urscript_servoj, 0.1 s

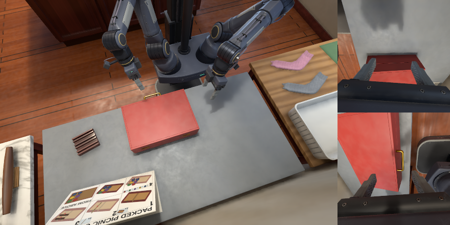R joints 26 -23 -2 109 1 74 -122, 286 -353 1031, 30 21 -93, -95 2 -30, 80. L joints -3 31 50 98 -38 64 -27, 409 -37 976, 17 -24 -95, 98 0 18, 80. Torso joints 410. Base. Camera 758 -345 1730, -36 10 -93, 30 95 -2
servoj([0.4478, -0.3932, -0.0434, 1.9097, 0.0154, 1.2968, -2.1344]) # right
rq_move(69) # right
servoj([-0.0461, 0.5331, 0.8687, 1.7119, -0.6702, 1.1181, -0.4739]) # left
rq_move(69) # left
set_torso([0.410])
set_base([0.000, 0.000, 0.0000])

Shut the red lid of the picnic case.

halt
